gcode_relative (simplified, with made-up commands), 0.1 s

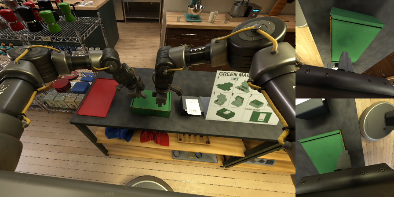R 529 -22 131, 0 0 -100, -100 4 0, 0. L 578 73 137, 17 -43 -89, 98 -4 20, 0. Base. Camera 131 8 656, 64 6 -77, 10 -100 0

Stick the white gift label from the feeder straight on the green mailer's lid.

G4 P0
